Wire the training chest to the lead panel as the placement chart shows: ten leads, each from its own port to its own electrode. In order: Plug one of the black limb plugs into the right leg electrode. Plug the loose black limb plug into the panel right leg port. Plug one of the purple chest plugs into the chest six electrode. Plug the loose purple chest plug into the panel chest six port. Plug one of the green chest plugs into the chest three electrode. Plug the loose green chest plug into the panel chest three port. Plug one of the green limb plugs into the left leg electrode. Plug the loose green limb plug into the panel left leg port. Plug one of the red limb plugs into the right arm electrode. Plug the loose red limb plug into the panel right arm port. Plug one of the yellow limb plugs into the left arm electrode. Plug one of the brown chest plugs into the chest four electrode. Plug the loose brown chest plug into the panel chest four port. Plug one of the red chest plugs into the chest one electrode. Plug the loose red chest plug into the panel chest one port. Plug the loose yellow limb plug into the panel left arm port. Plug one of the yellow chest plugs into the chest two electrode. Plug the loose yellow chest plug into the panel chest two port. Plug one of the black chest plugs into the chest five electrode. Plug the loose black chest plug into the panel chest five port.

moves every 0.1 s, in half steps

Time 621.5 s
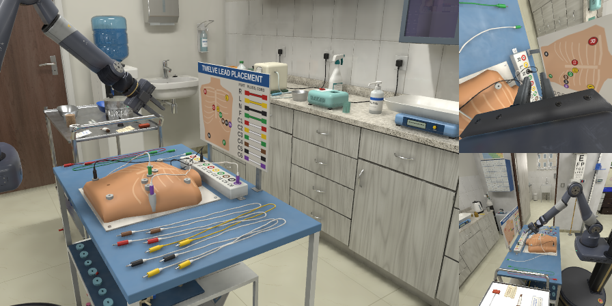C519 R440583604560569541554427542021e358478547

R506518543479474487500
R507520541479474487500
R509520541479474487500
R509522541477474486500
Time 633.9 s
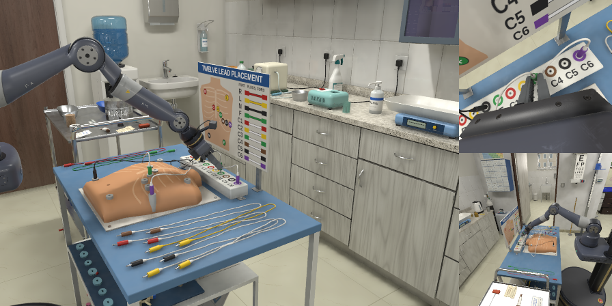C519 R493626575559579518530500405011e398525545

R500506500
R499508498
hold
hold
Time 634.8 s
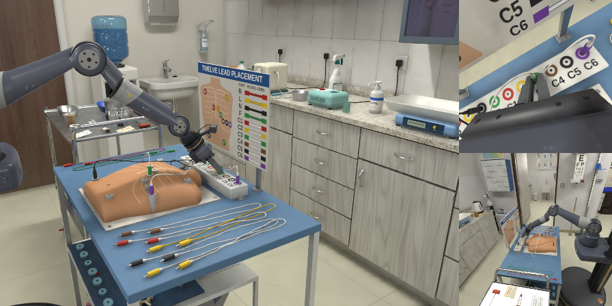C519 R494630576559578519530500405011e398528546

R497530497
R497532497
R499530498
R499514498
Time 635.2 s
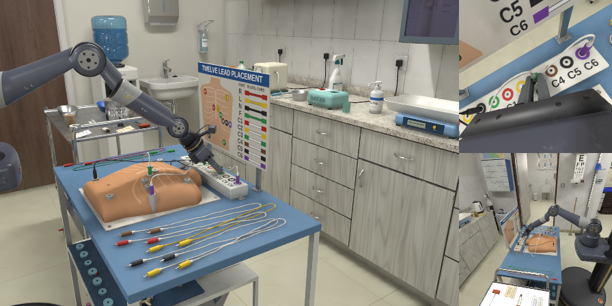C519 R494630576561577519530500405011e399528546

R497500497
R497496497
hold
hold
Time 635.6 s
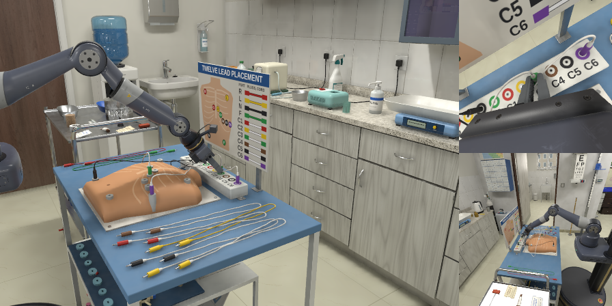C519 R494630576559579519530500405011e398527546

R497496497500500500510
hold
hold
hold
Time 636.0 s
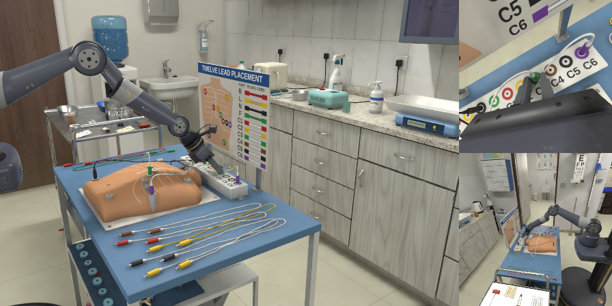C519 R493629575559579519530500405021e398527545

hold
hold
R496476499
R490454500
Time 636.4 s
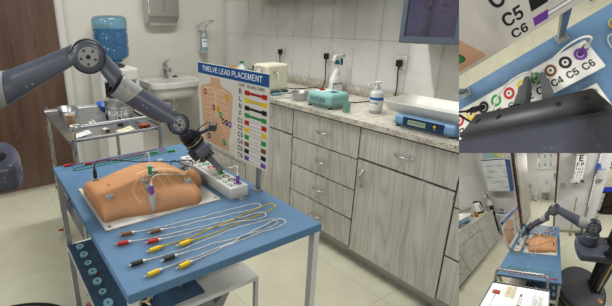C519 R493628575559579519530500405021e398525545

R483434502497496497500
R478426505493490494500
R477426509485482492500
R474434512477476492500
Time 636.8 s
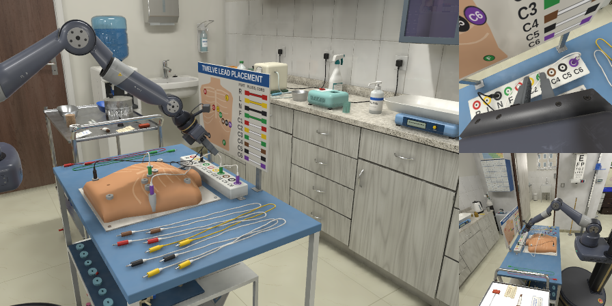C519 R488611577561577518539491409021e392512545

R472442516475472492500
R471444520476472490500
R470450522478472491500
R467454525477472492500
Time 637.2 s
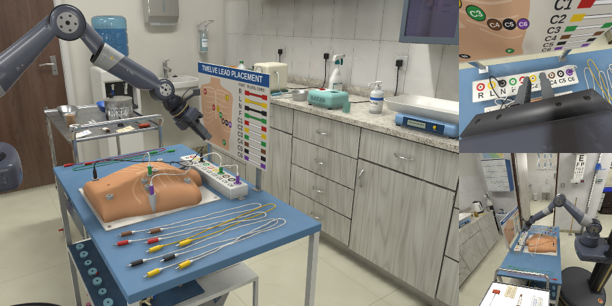C519 R483601581562576517554474420021e385502547

R465460527475472492500
R466464529477472492500
R466470531477472492500
R464474530477472492500
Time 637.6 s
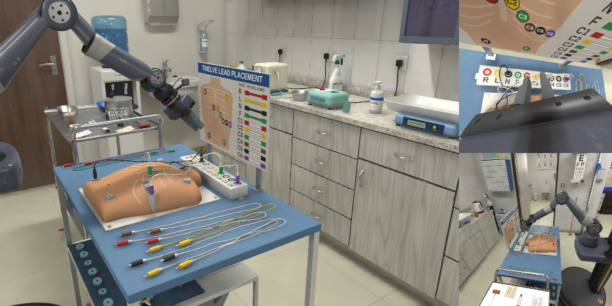C519 R475592588563576517569455443021e379496549

R463476532477472492500
R461480532477470492500
R461484534477470492500
R463486534477472492500
